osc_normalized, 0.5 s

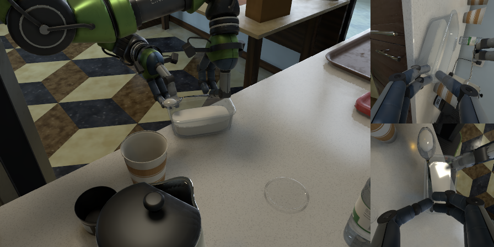R 504 3 112, -19 1 -98, -46 88 10, 0, tips 0 -8 129, 12 8 131, -12 8 130. L 406 42 59, 56 -62 -55, 37 -40 84, 6, tips 0 15 146, 12 -12 146, -12 -5 145. Camera 543 -625 534, -12 77 -63, 99 14 -2

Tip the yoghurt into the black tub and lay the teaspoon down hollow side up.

[-0.314, -0.502, 0.136, 0.005, -0.006, 0.002, 1.00, 0.000, 0.000, 0.000, 0.000, 0.000, 0.000, 0.000, 0.000, 0.000, 0.000, 0.000, 0.000, 0.000, 0.000, 0.000, 1.00, 0.000, 0.000, 0.000, 0.000, 0.000, 0.000, 0.000, 0.000, 0.000]
